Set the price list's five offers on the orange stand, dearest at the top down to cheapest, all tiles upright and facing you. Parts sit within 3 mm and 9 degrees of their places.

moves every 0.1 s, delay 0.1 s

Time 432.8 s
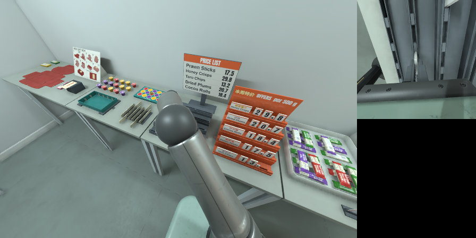C547 R493656375500600500541500591005e502557294

R504474498
R511467494
R522467489e512479482
R533473483
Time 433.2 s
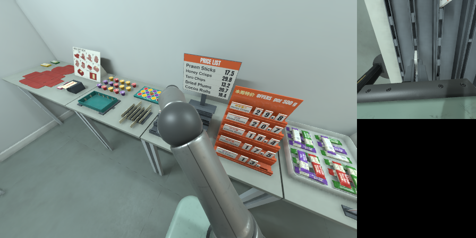C547 R497644373500600500541500591005e506550288

R540481478
R545487477
R546492476e521480482
R546496476e519482483
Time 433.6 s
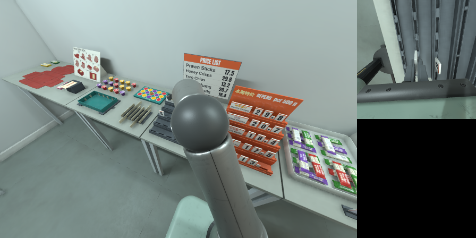C547 R515636364499600500541500591005e516539280

R545497476e521484484
R546498476e522485485
R546500476e521487486
R546500476e521489487
